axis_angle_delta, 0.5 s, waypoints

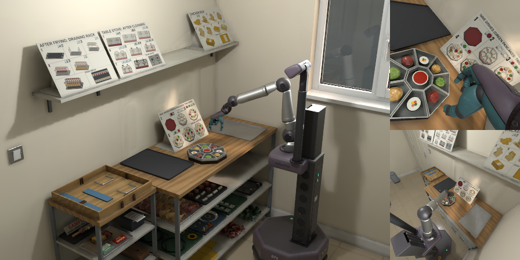R 534 201 178, 0 0 -100, 94 33 0, 37, tips 15 11 124, 15 82 125, 6 44 74, -10 40 66, -22 40 59. Base. Camera -1119 2803 1406, 53 -76 -37, -82 -57 0

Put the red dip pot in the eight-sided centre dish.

done
